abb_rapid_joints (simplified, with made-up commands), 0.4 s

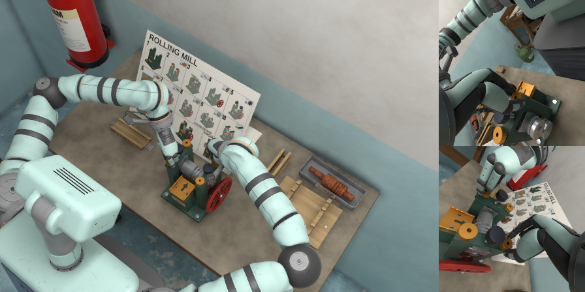R joints 98 61 -73 107 115 -61 19, 505 -58 187, 0 1 -100, 43 90 1, 8, tips 6 25 103, 15 54 105, 5 38 53. L joints 90 54 -61 103 146 -87 -23, 432 46 188, 0 -1 -100, 42 91 -1, 9, tips 19 -25 104, 13 -54 105, 6 -38 53. Torso joints 200. Base. Camera 16 -444 1335, 40 31 -86, 60 -80 -1
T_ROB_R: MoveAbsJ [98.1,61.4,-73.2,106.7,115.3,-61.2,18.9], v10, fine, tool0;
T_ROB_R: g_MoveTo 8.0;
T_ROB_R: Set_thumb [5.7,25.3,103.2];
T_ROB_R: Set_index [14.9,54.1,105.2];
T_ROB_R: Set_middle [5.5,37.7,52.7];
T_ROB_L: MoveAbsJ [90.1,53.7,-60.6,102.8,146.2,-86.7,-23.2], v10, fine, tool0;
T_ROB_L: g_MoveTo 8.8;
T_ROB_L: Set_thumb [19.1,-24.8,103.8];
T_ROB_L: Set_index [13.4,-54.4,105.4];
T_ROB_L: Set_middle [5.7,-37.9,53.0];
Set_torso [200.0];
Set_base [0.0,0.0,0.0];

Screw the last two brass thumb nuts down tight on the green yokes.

T_ROB_R: MoveAbsJ [97.2,60.8,-72.0,105.3,118.8,-62.9,13.4], v20, fine, tool0;
T_ROB_R: g_MoveTo 12.0;
T_ROB_R: Set_thumb [5.4,22.1,103.3];
T_ROB_R: Set_index [14.9,57.0,105.4];
T_ROB_R: Set_middle [5.5,37.0,53.2];
T_ROB_L: MoveAbsJ [90.2,54.8,-60.9,104.4,143.5,-83.8,-19.9], v20, fine, tool0;
T_ROB_L: g_MoveTo 12.6;
T_ROB_L: Set_thumb [19.4,-21.8,103.8];
T_ROB_L: Set_index [12.6,-57.6,105.6];
T_ROB_L: Set_middle [5.7,-37.9,52.9];
Set_base [-0.1,0.0,0.0];
